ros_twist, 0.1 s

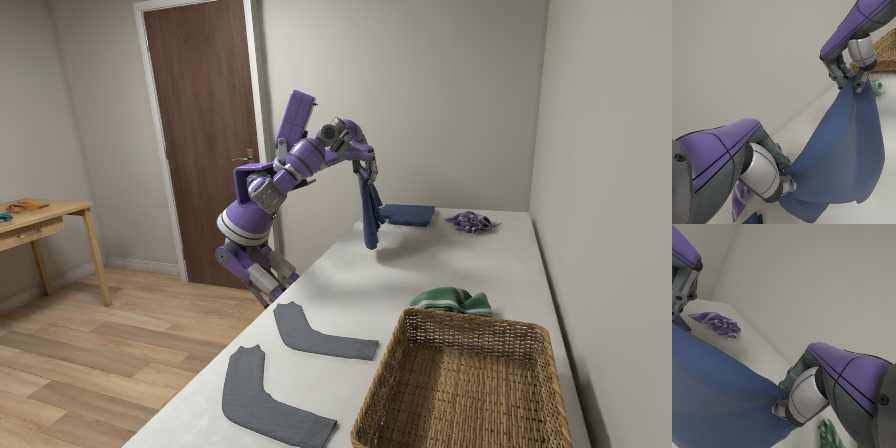R 564 -221 1094, 20 7 -98, 92 32 21, 2, tips 17 32 124, 21 50 125, 4 49 126, -13 47 122. L 500 -28 1095, 18 -2 -98, -97 13 -18, 3, tips 17 -31 124, 22 -50 125, 5 -49 126, -13 -48 122. Base. Camera 966 -1629 1393, -34 89 -30, 94 34 -5

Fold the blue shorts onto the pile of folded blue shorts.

right_twist: {linear: {x: -0.082, y: -0.076, z: 0.026}, angular: {x: 0.00, y: 0.03, z: 0.14}}
right_gripper: {position: 0.000}
right_thumb: {thumb_x: 0.000, thumb_y: 0.000, thumb_z: 0.000}
right_index: {index_x: 0.000, index_y: 0.000, index_z: 0.000}
right_middle: {middle_x: 0.000, middle_y: 0.000, middle_z: 0.000}
right_ring: {ring_x: 0.000, ring_y: 0.000, ring_z: 0.000}
left_twist: {linear: {x: -0.124, y: -0.095, z: 0.027}, angular: {x: 0.00, y: 0.05, z: -0.04}}
left_gripper: {position: 0.000}
left_thumb: {thumb_x: 0.000, thumb_y: 0.000, thumb_z: 0.000}
left_index: {index_x: 0.000, index_y: 0.000, index_z: 0.000}
left_middle: {middle_x: 0.000, middle_y: 0.000, middle_z: 0.000}
left_ring: {ring_x: 0.000, ring_y: 0.000, ring_z: 0.000}
cmd_vel: {linear: {x: 0.000, y: 0.000}, angular: {z: 0.00}}
